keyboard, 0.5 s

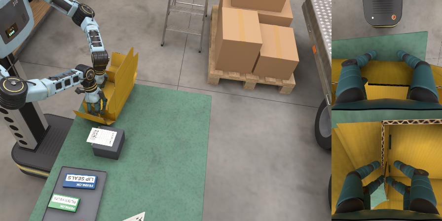R -254 1081 845, 19 97 -16, 30 10 95, 29, tips 18 -22 131, 19 23 131, -19 4 125, -19 -9 130. L -296 1113 1018, -18 98 4, 26 0 97, 40, tips 19 28 131, 19 -28 131, -19 -28 131, -19 28 131. Base. Camera 1135, 4 78 62, 100 -6 0

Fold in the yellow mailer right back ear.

R> x29 thumb 0 19 -2 index 0 -14 -3
